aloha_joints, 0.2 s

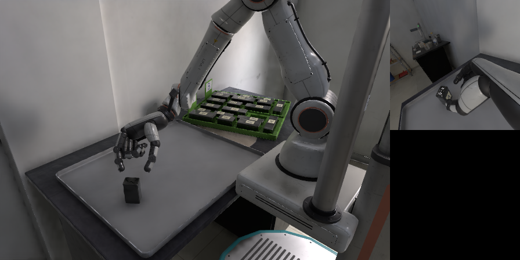R joints -18 24 124 71 64 -97, 423 376 91, -52 56 -64, 73 68 0, 36, tips 22 27 176, 22 106 178, 9 62 105, -14 57 94, -30 55 85. Torso joints 427. Camera -192 732 573, 62 -63 -46, -71 -70 0
[-0.309, 0.422, 2.172, 1.242, 1.111, -1.694, 0.26, 0.022, 0.027, 0.176, 0.022, 0.106, 0.178, 0.009, 0.062, 0.105, -0.014, 0.057, 0.094, -0.030, 0.055, 0.085, 0.427]

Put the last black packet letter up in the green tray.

[-0.315, 0.443, 2.175, 1.265, 1.104, -1.716, 0.26, 0.022, 0.027, 0.176, 0.022, 0.106, 0.178, 0.009, 0.062, 0.105, -0.014, 0.057, 0.094, -0.030, 0.055, 0.085, 0.427]
